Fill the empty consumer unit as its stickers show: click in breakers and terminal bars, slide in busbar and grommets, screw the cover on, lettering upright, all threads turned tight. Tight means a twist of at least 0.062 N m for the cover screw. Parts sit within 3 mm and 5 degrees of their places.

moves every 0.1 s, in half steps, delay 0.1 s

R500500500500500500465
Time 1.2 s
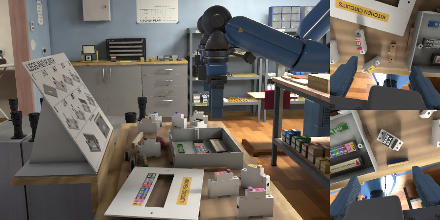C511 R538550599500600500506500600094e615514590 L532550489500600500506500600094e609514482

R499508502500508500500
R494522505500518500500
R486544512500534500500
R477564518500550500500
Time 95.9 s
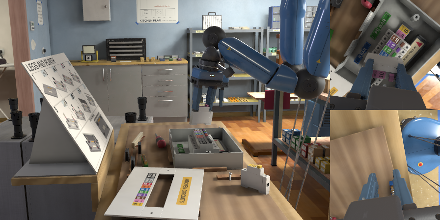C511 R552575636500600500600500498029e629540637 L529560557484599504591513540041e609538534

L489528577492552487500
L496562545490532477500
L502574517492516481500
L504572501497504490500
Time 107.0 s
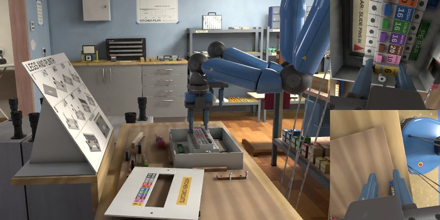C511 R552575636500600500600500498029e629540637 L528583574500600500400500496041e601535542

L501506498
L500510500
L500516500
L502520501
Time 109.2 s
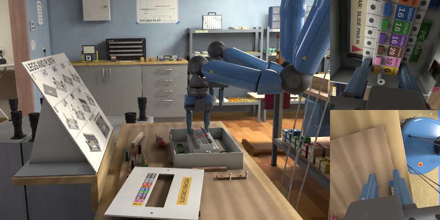C511 R552575636500600500600500498029e629540637 L528586574499600500400499495052e601535542

R500502497 L502500501
R502506484 L501484498
R502512464 L500466487
R505522436 L495456456500498500500
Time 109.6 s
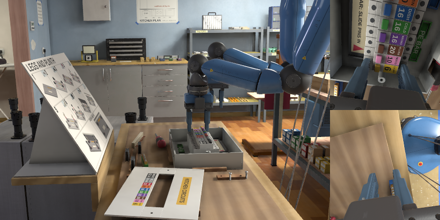C511 R552576634500600500600500498029e629540637 L528583574500600500400500495052e601535542

R507530415 L492456424500498500477
R505532406 L489462399500498500500
R504530408 L487468385500496500500
R504524428 L485470381499496502500
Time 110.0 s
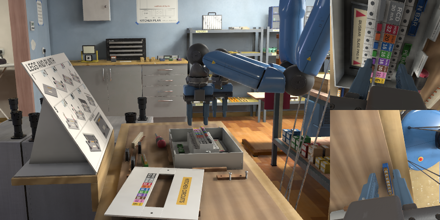C511 R553583615500600501600500498029e628540639 L526574556499600501400499493036e601535537

R502516451 L485470381499498504500
R500508477 L484470382498498509500
L484468382497496510500
L485468381496496509500
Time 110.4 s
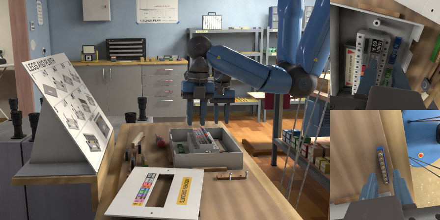C511 R553586606500600501600500498029e626540638 L522567529495600501401495491029e601536530

L483468380496496509500
L483470380495496506500
L483470380494496505500
L485468381
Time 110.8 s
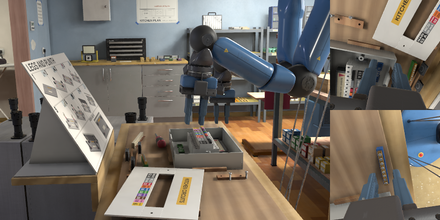C511 R554586607500600500600500498029e626540638 L519560502489599498401489488029e597534522

L485468381496496502500
L485468381494496501500
L488468383496496499500
L489470392498498496500
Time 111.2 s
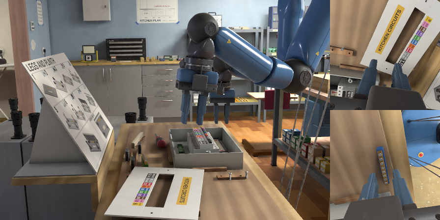C511 R553586607500600500600500498029e626540638 L515553476488599495402487486029e589529512

L491474403499498494500
L493480427499498494500
L495486454501498496500
L497492478
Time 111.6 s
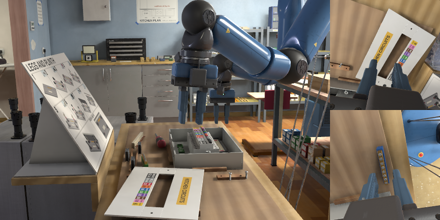C511 R553586606500600500600500498029e626540638 L514548456492600495402492484029e581521500

hold
hold
L502500501
R500502500
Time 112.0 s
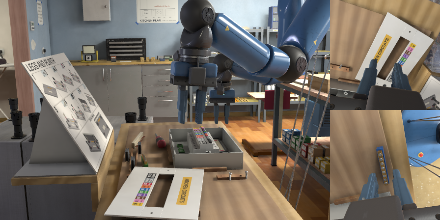C511 R554586607500600500600500498029e626540638 L513548455493600495402492484029e580519498

R499510502500502500500
R498520506
R498532506
R498540503
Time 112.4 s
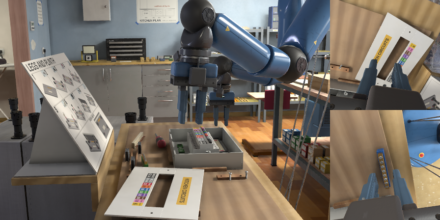C511 R553589607500600500600500497029e626540639 L513548455493600495402492484029e580519498

R499536502
R502526501
R502512501
hold
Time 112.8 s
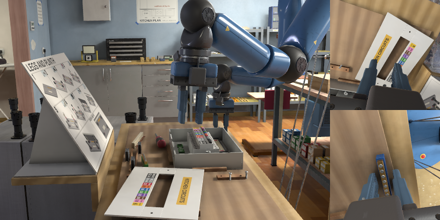C511 R553596608500600500600500497029e627540639 L513548455493600495402492484029e580519498

hold
R500500500500500500471
hold
hold
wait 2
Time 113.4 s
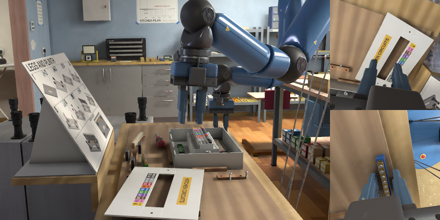C511 R553596608500600500600500497021e627540639 L513548455493600495402492484029e580519498

R500500500
hold
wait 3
R500482500
R498462496
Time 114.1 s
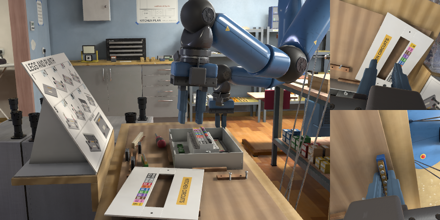C511 R553596608500600500600500497012e627540639 L513548455493600495402492484029e580519498

R492438484
R482424467
R467432440500498500500
R454446418499498502500
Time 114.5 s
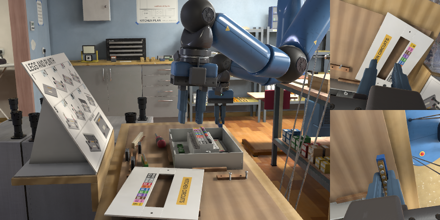C511 R551584604499600500600501497012e623540637 L514548455493600495402492484029e580519498

R447460405499498502500
R444470398498496503500
R444472398
R444470398498496503500
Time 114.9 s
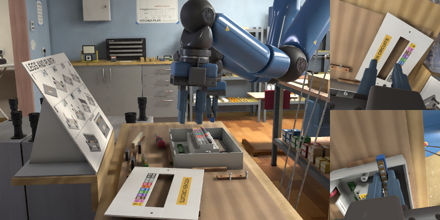C511 R540574584498600500600502499012e605537626 L513548455493600495402492484029e580519498

R444470398498496503500
R444472398498498503500
R443472397496498505500
R444472398496496505500
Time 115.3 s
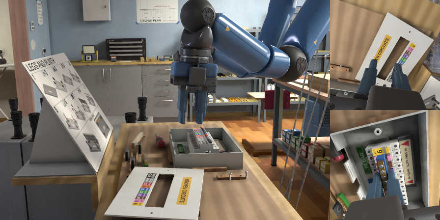C511 R527568561496600499600504501012e590529610 L513548455493600495402492484029e580519498

R448474406
R454476418498498503500
R466480439
R477486460499498502500
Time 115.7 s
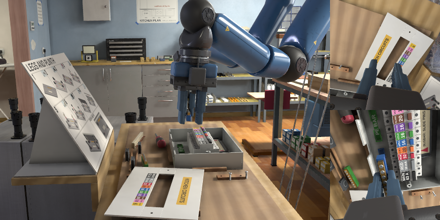C511 R516562540494600498600506503012e577515595 L513548455493600495402492484029e580519498

R489494482
hold
R500500503497500500500
hold
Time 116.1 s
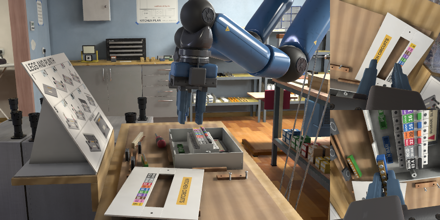C511 R512561534494600497600506504012e574510590 L513548455493600495402492484029e580519498

R500498500
R500500500 L500500500
R500508500e500508500 L500508500e498508499
R500522500e500524500 L500522500e498522499
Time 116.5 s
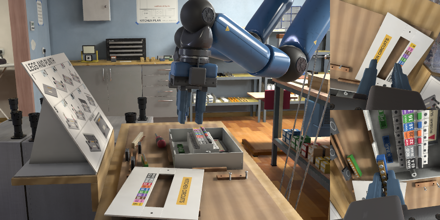C511 R512561534494600496600506504012e574510591 L513548455493600495402492484029e580519498

R500536500e500536500 L500536500e500536500
R500546500e500542500 L500546500e502542501
R500548500e502542501 L500550500e502544501
R500544500e500542500 L502546501e502542501
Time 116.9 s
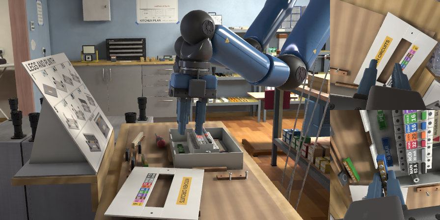C511 R512569534494600496600506504012e574517591 L513556455493600495402492484029e580526498

R502540501e500540500 L502542501e500540500
R502536501e500540500 L502536501e498538499
R502538501e500540500 L502536501e498538499
R500538500e500538500 L500536500e498538499
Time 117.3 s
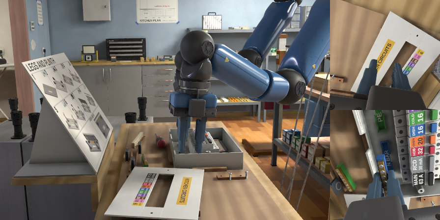C511 R512578534494600496600506504012e574526591 L513566455493600495402492484029e580535498

R500532500e500538500 L500534500e498538499
R500520500e498536499 L500522500e497534498
hold
hold
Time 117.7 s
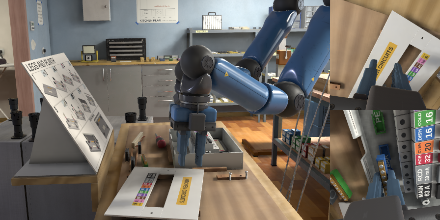C511 R512586534494600496600506504012e574535591 L513573455493600495402492484029e580544498

hold
hold
hold
R502510501
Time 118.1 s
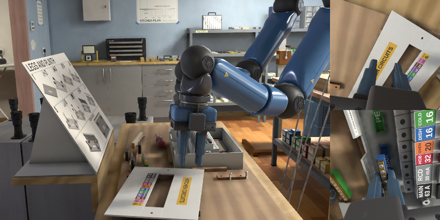C511 R512585534494600496600506504012e574535591 L513573455493600495402492484029e580544498

R502516501
R502518501502500501500
R502518501 L502500501
R504520501
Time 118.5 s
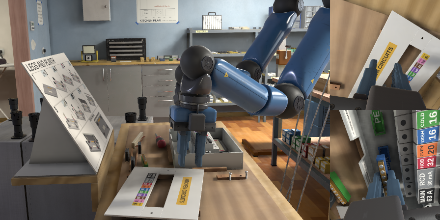C511 R512588534493600497600507504012e574535591 L513573455493600495402492484029e580544498

R503520500
R503520500499498502500
R502516501
R504510505500500500500
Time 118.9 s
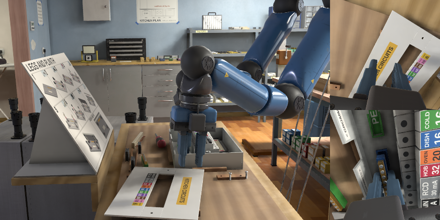C511 R513593534493600497600507505012e575536591 L513573455493600495402492484029e580544498

R505504506
R504506505501500496500
R500504503504500491500
R500506503507500490500
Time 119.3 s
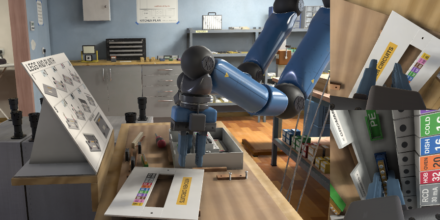C511 R513594535494600497600506505012e575537592 L513573455493600495402492484029e580544498

R502506501506500492500
hold
hold
hold
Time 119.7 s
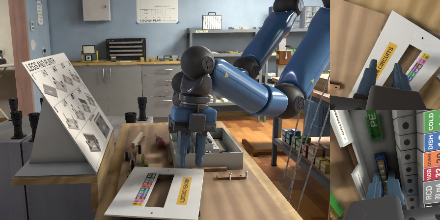C511 R513595535500600500600500505012e572532589 L513573455493600495402492484029e580544498

R502506501
R502512501
R502518501
R502524501
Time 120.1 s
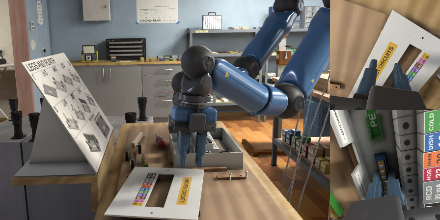C511 R513595535500600500600500505012e572532589 L514573455492600495402492484029e580544498

R502530501
R503534502
R503538502
R503542502
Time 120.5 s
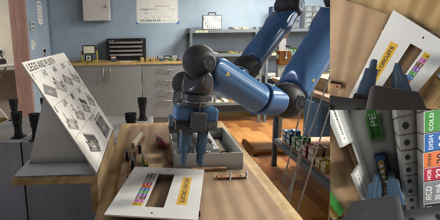C511 R513595535499600500600501505012e571531589 L514572455492600495402492484029e580544498

hold
R503542502
hold
hold
R503532502
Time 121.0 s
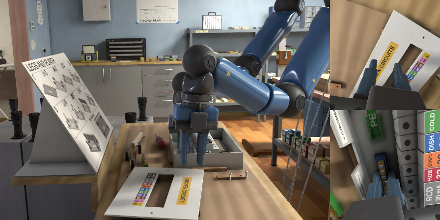C511 R513595535499600500600501505012e571531589 L514572455492600495402491484029e580544498

R503524502501500498510
R502514501
R502506501502500501500
R502504501
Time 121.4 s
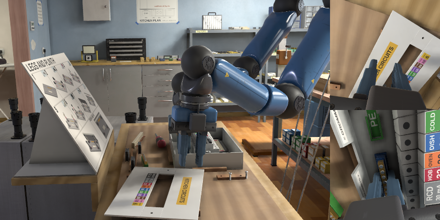C511 R513595535499600500600501505015e572532589 L513573455493600495402492484029e580544498

hold
hold
hold
hold
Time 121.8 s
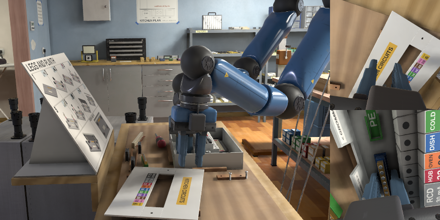C511 R513596535499600501600501505022e572532589 L513573455493600495402492484029e580544498

R500496500
R500482500
R499466504 L499500502
R496446519 L495502514
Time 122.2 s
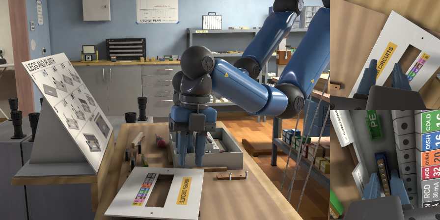C511 R513593535499600501600501505022e573532589 L513573455493600495402492484029e580544498

R491434538500502500507 L487504530501500498500
R485448569500504500500 L477508553
R479470597500506500500 L467512573501500498500
R474486611500508497500 L463516589502500497500
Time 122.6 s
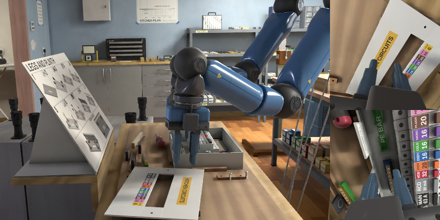C511 R511581546498600500600502503029e573536594 L509574463493600496402493484029e579544501

R474492614501508498500 L459518597
R476494612500506500500 L455518599502500497500
R474494611499506502500 L457518600502500497500
R472494610499506504500 L458516599502500497500
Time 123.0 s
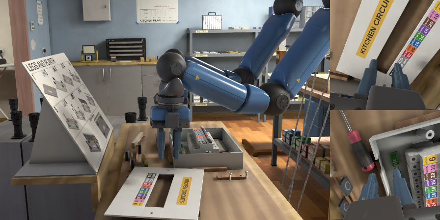C511 R505579572498600499600502497029e573544607 L500578485496600498401496484029e575545510

R472494610498508509500 L457516597502500497500
R473494612498508509500 L455516599
R473494612500506507500 L458518599501500498500
R472494610501506506500 L460516590502500497500
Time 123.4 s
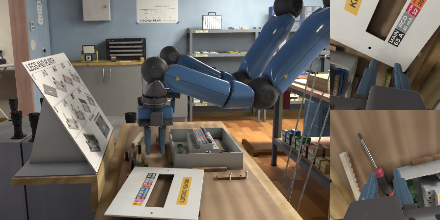C511 R499577596493600498599507492029e574548620 L490582507499600498401498484029e569542519

R472494610502508504500 L467512578
R476494602502506501500 L475508556503500500500
R481494588502504501500 L484506538
R486494565502504501500 L494502518
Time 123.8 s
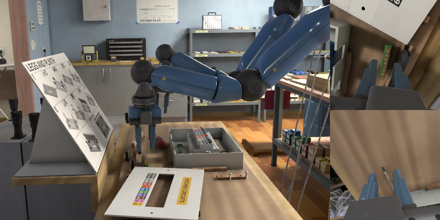C511 R493576620490600499599509487029e572549629 L484585523501600500401500484029e563537526

R491496541501504498500 L498500503
R497498520
L501500498
hold
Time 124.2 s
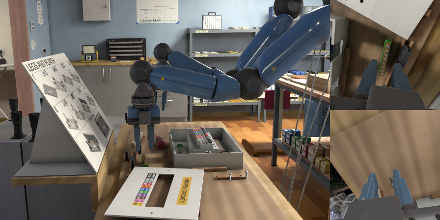C511 R492576628491600499598509485029e571548634 L483585524500600500401500484029e562536527

hold
L500508500
L502520501
L502532501
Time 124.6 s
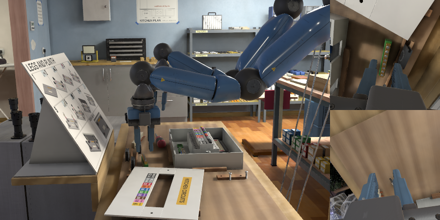C511 R492576628491600500598509485029e571548633 L483587524500600500401500484029e562536527

L499538502
L500534500
L500524500
L502512501
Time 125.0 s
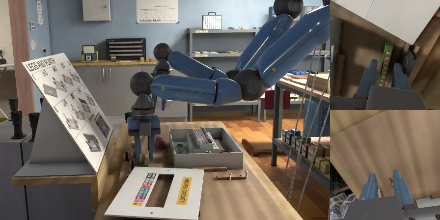C511 R492576628491600500598509485029e571548633 L483594524500600500401500484029e563537527

hold
L500498500
L500498500500500500471
L500500500
hold
